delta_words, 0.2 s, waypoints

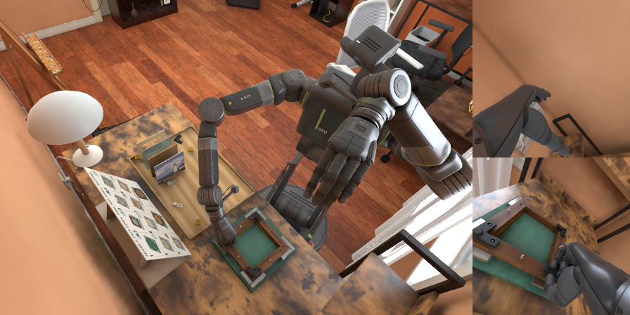R 56 1097 412, 0 100 0, 58 0 -81, 4, tips 18 33 106, 18 60 107, 7 45 65, -10 42 58, -22 41 52. L 184 435 267, -33 81 -49, 46 59 67, 96, tips 15 12 123, 21 -106 124, 4 -106 125, -13 -107 122, -28 -104 102. Base. Camera 1145, 7 81 59, 100 -8 0

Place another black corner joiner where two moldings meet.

R right 1 down 4 away 1 ccw 1 tipright 1 close 4t500501499i500496498m500500500r500500500l500500500 L right 0 B500500500
